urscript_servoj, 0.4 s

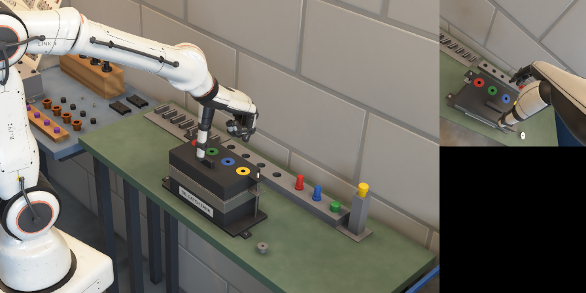R joints 21 -7 125 6 30 -26, 547 -138 193, 1 2 -100, 98 -22 1, 115, tips 21 -1 179, 34 136 178, 9 135 178, -14 57 94, -31 55 84. Torso joints 505. Base. Camera -577 -896 1059, 69 47 -54, 57 -82 2
servoj([0.3660, -0.1272, 2.1876, 0.1094, 0.5185, -0.4586])
rq_move(40)
set_thumb([0.021, -0.001, 0.179])
set_index([0.034, 0.136, 0.178])
set_middle([0.009, 0.135, 0.178])
set_ring([-0.014, 0.057, 0.094])
set_little([-0.031, 0.055, 0.084])
set_torso([0.505])
set_base([0.000, 0.000, 0.0000])

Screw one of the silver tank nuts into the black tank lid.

servoj([0.5757, -0.0475, 2.0856, 0.2867, 0.6209, -0.8351])
rq_move(90)
set_thumb([0.021, 0.011, 0.177])
set_index([0.033, 0.119, 0.178])
set_middle([0.009, 0.115, 0.178])
set_little([-0.030, 0.055, 0.084])
